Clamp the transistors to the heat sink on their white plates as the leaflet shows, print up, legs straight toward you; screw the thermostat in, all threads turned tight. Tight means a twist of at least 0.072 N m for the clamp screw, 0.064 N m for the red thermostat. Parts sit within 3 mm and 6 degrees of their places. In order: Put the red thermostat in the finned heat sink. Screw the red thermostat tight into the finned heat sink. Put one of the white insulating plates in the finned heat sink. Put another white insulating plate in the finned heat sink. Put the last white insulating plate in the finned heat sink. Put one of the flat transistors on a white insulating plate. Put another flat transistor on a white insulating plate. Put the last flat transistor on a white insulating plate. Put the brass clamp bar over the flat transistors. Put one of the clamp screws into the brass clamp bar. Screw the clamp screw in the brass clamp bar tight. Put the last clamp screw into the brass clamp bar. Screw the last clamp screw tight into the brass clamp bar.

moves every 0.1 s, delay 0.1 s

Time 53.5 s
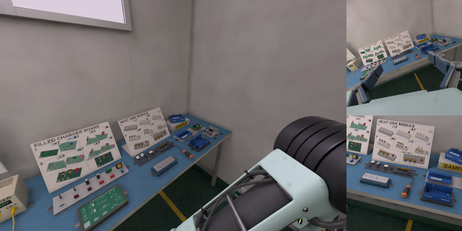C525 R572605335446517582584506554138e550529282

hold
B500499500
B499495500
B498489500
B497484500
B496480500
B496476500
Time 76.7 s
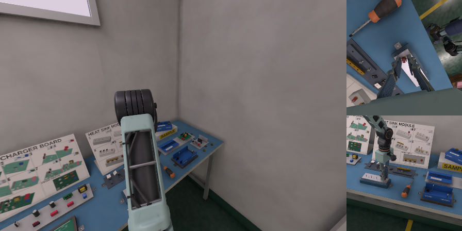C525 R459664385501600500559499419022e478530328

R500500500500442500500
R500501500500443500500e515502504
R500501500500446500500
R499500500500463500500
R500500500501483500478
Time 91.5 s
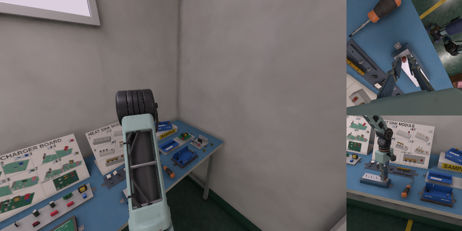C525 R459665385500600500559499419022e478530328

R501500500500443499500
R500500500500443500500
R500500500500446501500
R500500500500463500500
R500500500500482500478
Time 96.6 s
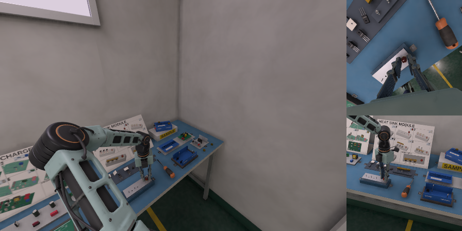C525 R459665385500600500592500539022e431549315

R500499500500451500500
R500500500500450500500e512489503
R500500500500449500500
R499500500501449500500
R500500501501450500500
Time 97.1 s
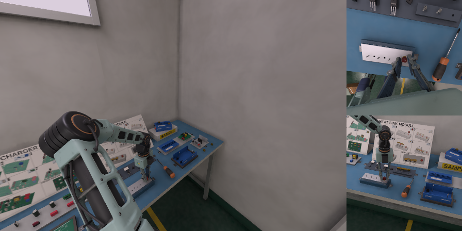C525 R459665385500600500522500597022e439542317

R500500500500452500500
R500500500500468500500
R500500500500484500478
hold
R500500500500499500500
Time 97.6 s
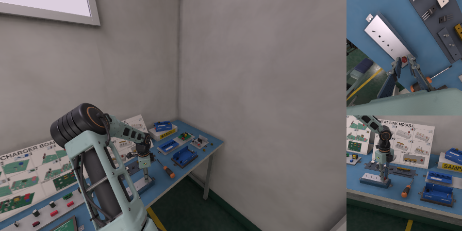C525 R459665385500600500471500596016e444539319

R500500500
hold
hold
hold
hold
R500500500500521500500
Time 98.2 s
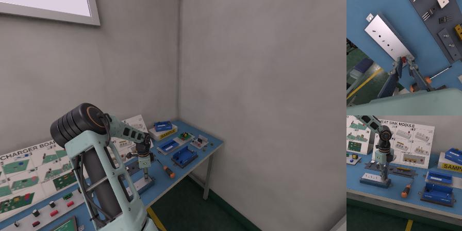C525 R459665385500600500471500596015e444539319

R500501500500542500500
R499501500500549500500
R499501500500550500500
R499501500500550500500
R500501500500550500500e482516496
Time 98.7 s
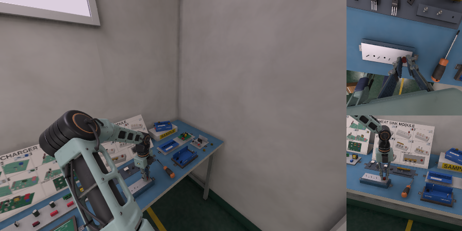C525 R459665385500600500554500584015e436544317

R500501500500550500500
R501501499499547500500
R500501499499529500500
R500501500500510500500
hold
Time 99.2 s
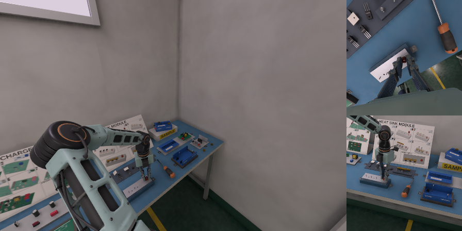C525 R459665385500600500593500536015e430550315

R500501500500501500500
hold
R500501500500501500511
hold
R500501500500500500500
hold
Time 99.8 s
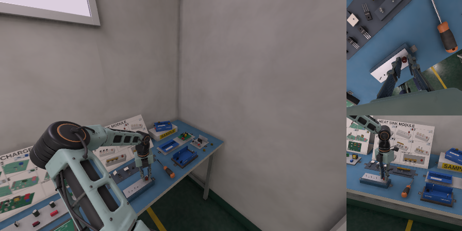C525 R459665385500600500594500535026e430550315

hold
hold
R500493500
R497486500
R485485502503498501500
R472488505505496502510
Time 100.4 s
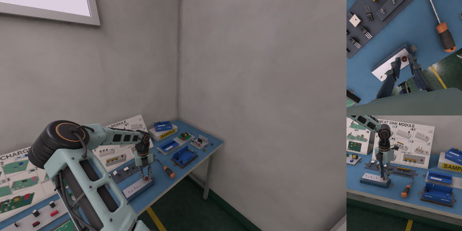C525 R458661385500600501593500536026e430547312

R460492506506495502500e491497482
R453494508507494503500e489500481
R450497508508494504500
R451498508508494505500
R451500508509493505500
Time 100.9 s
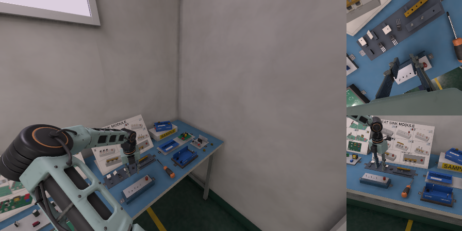C525 R434658389494599513589499545036e426546303

R450502508509492505500
R449503508509493506500
R452505508509493506500e493506493
R456507508508493506500
R461509507507494505500
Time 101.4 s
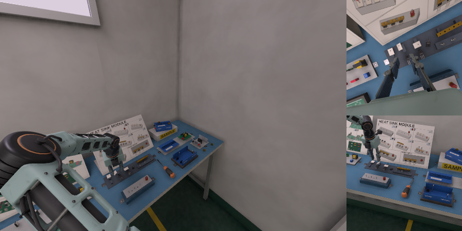C525 R407659394482594527582499557036e422549299

R470511505507495505500
R479513503506495505500
R490511502504497503500
R497508502
R499505500501499501500
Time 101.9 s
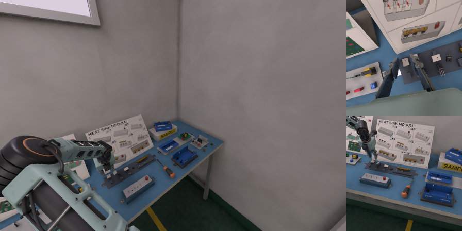C525 R395665396473590534577499563036e421551301

hold
hold
hold
hold
R501505501
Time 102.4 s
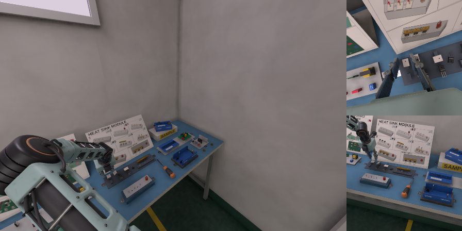C525 R395666396472589535577499564036e422551302

R501510501499500500500
R500511500
R500508499
R500504500
R500502500
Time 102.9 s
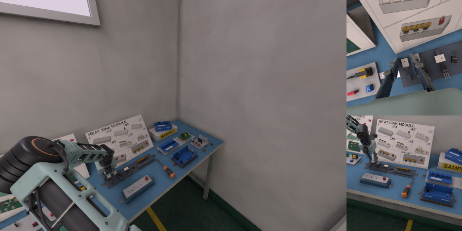C525 R395671396472590534577500564036e421553304

hold
R500500500
R500500500500499500464
hold
R500500500500500500500
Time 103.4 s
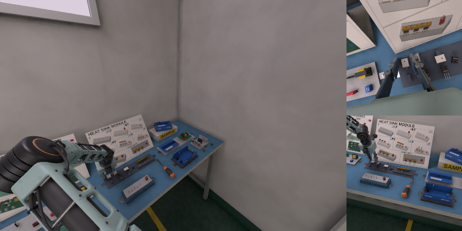C525 R395671396472590534576500565029e421553304

hold
hold
hold
hold
hold
R501493500
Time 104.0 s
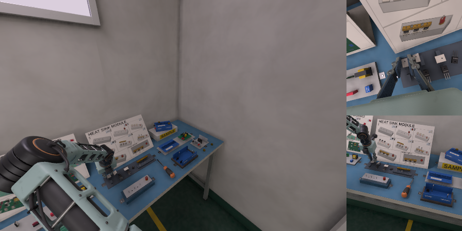C525 R395671396472590534576500564021e421553304

R502484499
R509478493
R518476486e510477486
R528478480500499500500e515472485
R536483474e521469486
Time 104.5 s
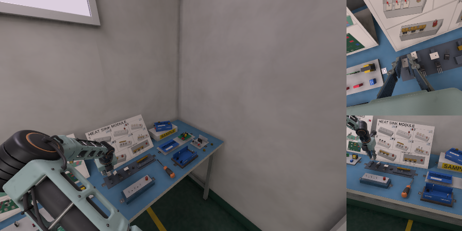C525 R403660391471589534576500565021e427543298

R541489471e524470488
R542493470499499499500e524473490
R542497470e524477492
R542500470499499499500e523480493
R540503472e519485495
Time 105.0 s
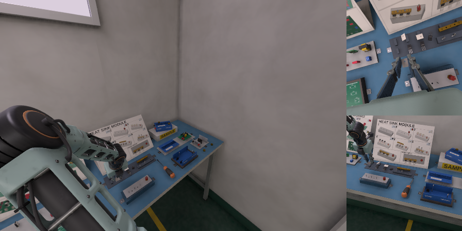C525 R423656376471589534575500566021e440528292

R535505475500499500500e514490497
R529507479e508495500
R522508484
R512509491499499499500
R505508497
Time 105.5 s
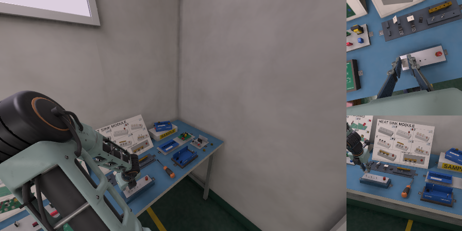C525 R438659365470589534574500567021e444525292

R502505499
hold
R500501500
hold
hold
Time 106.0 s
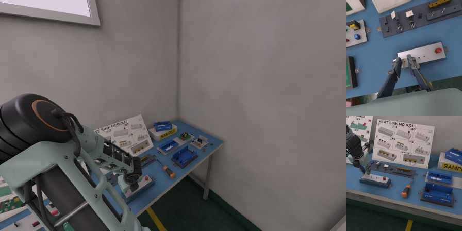C525 R439661364470590533574500567021e443526293

R500500500
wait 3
R500501500
R500502500
R500503500
R500503500
hold
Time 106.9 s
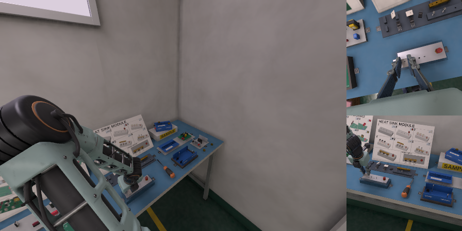C525 R439662364470590533574500567021e441527294

R500501500
hold
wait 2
R500503500
R500505500
R500506500
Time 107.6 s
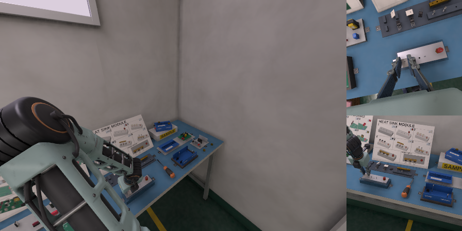C525 R439663364470590533574500567021e440529295

R500505500
R500503500
R500502500500500500510
R500501500500500500505
hold
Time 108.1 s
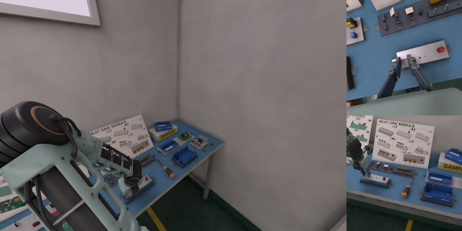C525 R439665364470590533574500567026e439530296

hold
hold
hold
R500494500
R498488502
R494486512498500498500
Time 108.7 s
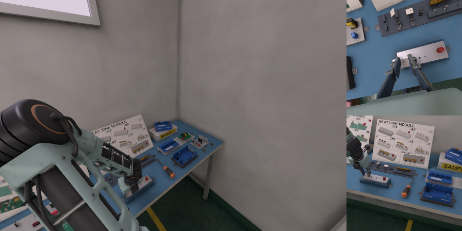C525 R439662364470590533574500567026e441528294

R489487524495500496516e505498504
R484490537494500494500e489511509
R482495542493500493500e475524514
R480498544492500493500e469534520
R480501544492500493500e471540525
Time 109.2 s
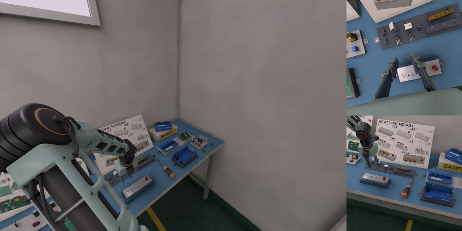C525 R431658383481596521574500568042e434536300

R481503544492500493500e476544530
R481505543492500493500
R482508540493500493500
R484510535493500494500
R488512526494500495500
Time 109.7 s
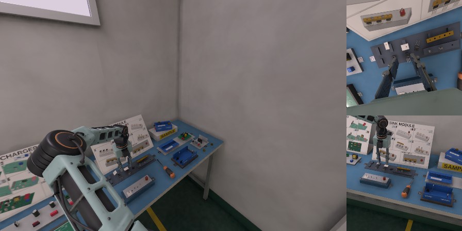C525 R421662405496600505574500567042e426561320

R492513518496500496500
R494512509498499498500
R497508503499499499500
R499504500
R499502500
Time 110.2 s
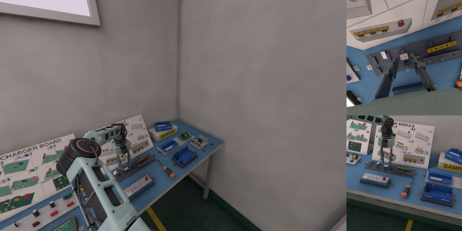C525 R419667410501600499574500568042e427571327

hold
hold
hold
R499505500
R499509501
R500510501
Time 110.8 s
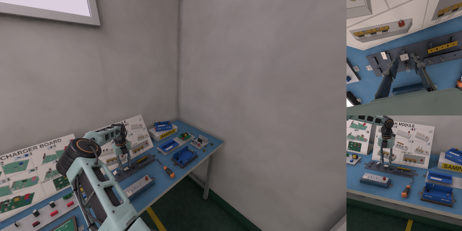C525 R419668410501600500573500568042e427572328

R500508501
R500505500
hold
hold
R500500500500500500460
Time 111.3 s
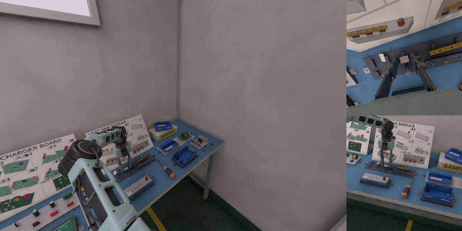C525 R419671410501600500573500568042e427573328

R500500500500500500460
R500500500500500500460
hold
hold
hold
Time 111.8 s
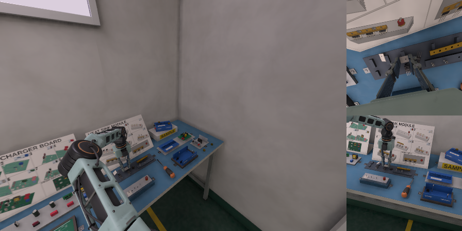C525 R419671410501600500573500568028e427573328

hold
hold
R500493500
R501486499500498500500
R506479493500489500500
R513476487500480500500
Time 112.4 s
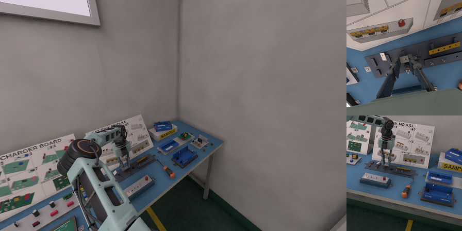C525 R420666409501600500568500573027e427568326

R521478478500473500500
R528483470500469500500e504463478
R531488466500465500500
R533492465500463499500
R534496465499462498500
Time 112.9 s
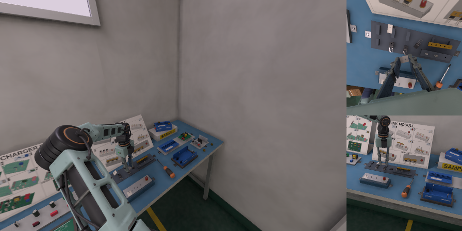C525 R433658396499600501522499598027e432548315

R533498465499461498500
R530501468499462499500
R527504472499465499500
R522507478500469499500
R516508484500473499500
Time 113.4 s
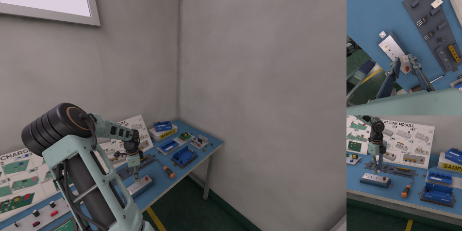C525 R449658378500600500454500589027e443533309

R509507491499481499500
R503506497499490500500
R501505499500496500500
hold
hold
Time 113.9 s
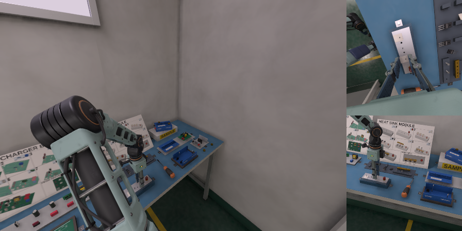C525 R453662375500600500433501574027e446532310

hold
hold
R500501500
R500502500
R500503500
R500503500
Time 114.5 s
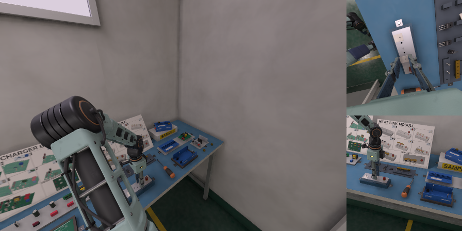C525 R453662375500600500433501574027e445532311

R501502500
R501502500
hold
hold
hold
R500502500
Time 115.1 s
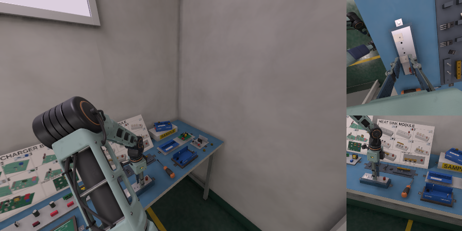C525 R453663375500600500433500575027e445532311

R500504500
R500505500
R500505500
hold
R500501500500500500510
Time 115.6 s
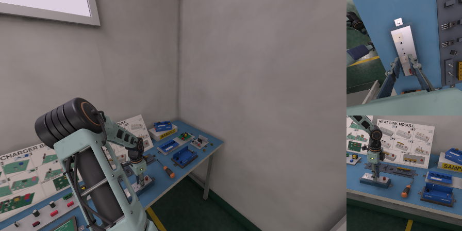C525 R453665375500600500433501575027e445534312

R500501499500500500505
hold
R500500500
hold
hold
R499492500
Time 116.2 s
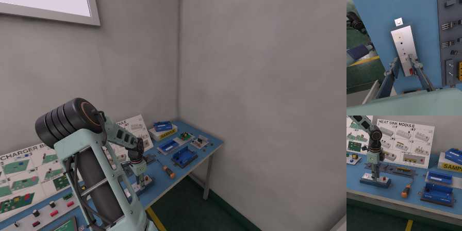C525 R453666374500600500433500575033e445534313

R496485502
R484484508501500499500
R471489515501500498509e482509492
R459493520502500497500
R454496522503500497500
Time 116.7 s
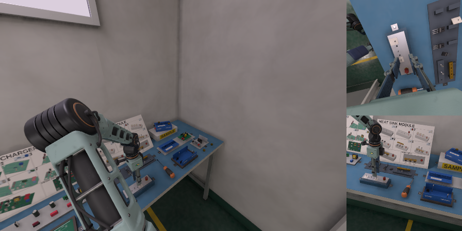C525 R444659379502600501433501575039e439536309

R452498523503500497500
R453500523503500497500
R452503524503500498500
R453505523503499498500
R456508522503499498500
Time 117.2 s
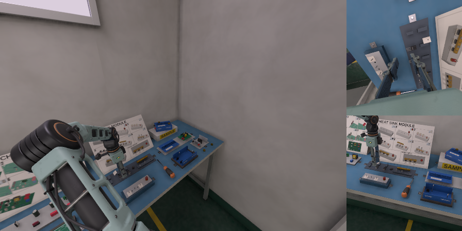C525 R418659392509599506433501575042e427551312

R460510520503500498500
R468513516503500498500
R478515511503500499500
R489513506502500500500
R496509503501500500500
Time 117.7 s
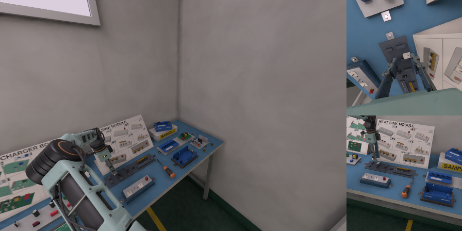C525 R400666400514598510433502574042e421566317

R499505501
hold
R500501500
hold
hold
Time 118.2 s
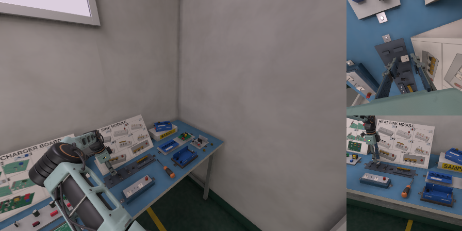C525 R400668401514598511433501574042e421567317

R501506500501500500500
R501511501
R501512501
R501509502
R501506501
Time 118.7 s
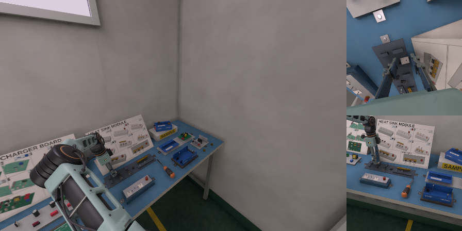C525 R400672401514598512433501574042e420570317

hold
hold
R500500500500500500460
hold
hold
hold
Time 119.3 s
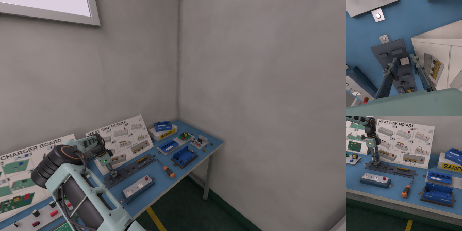C525 R400673401514598512433501574028e420570318

hold
hold
hold
hold
R500492500
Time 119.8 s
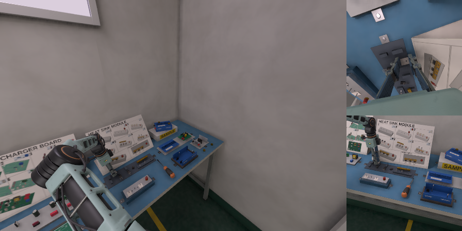C525 R400673401514598512433501574027e420570318

R502484499499500501500
R509476493497500503500e506479494
R518473487495500505500
R529475479494500507500
R538481474493500507500
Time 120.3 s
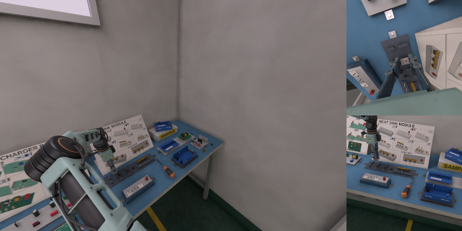C525 R410660394505600505433499574027e426555314

R541487471491500508500
R542491470490500509500
R544495470490500509500
R544497470490500509500
R541500472491500509500
